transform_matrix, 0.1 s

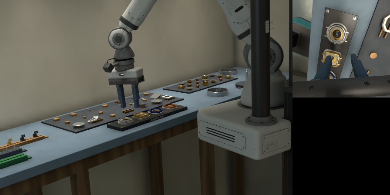R 334 340 54, -5 -5 -100, 87 49 -6, 42. Camera -1035 1130 454, 82 -52 -23, -54 -84 -6
matrix: -0.491 0.870 -0.047 0.334 0.871 0.489 -0.048 0.340 -0.019 -0.064 -0.998 0.054; gripper: 0.042

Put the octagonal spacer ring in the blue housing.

matrix: -0.765 0.636 -0.099 0.355 0.644 0.759 -0.100 0.374 0.012 -0.140 -0.990 0.054
